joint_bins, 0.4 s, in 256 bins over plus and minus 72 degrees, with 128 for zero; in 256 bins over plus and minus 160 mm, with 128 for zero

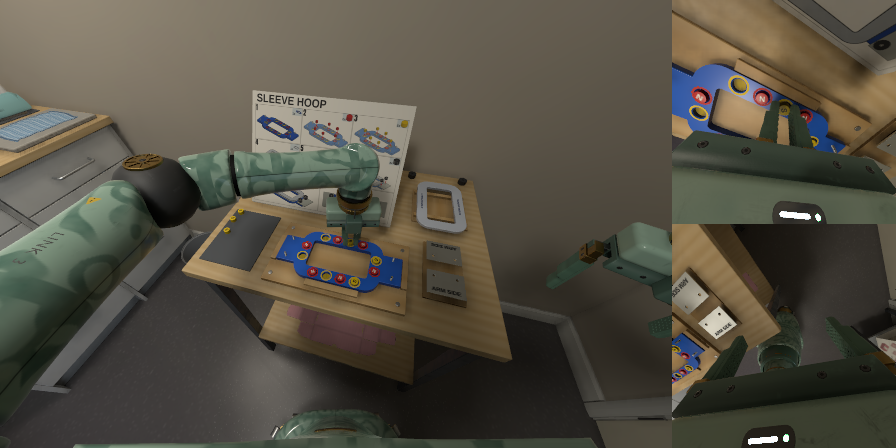R joints 129 100 -106 140 -128 128 -148, 290 -389 157, 0 0 -100, -59 -81 0, 110. L joints 93 3 -95 76 116 -100 105, 497 -40 38, 0 0 -100, 0 -100 0, 14. Torso joints 290. Base. Head -1 48. Camera 164 -1 473, 66 -1 -75, -1 -100 0

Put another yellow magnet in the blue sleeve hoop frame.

128 128 128 128 128 128 128 255 128 128 128 128 128 128 128 68 128 128 128 128 128 128
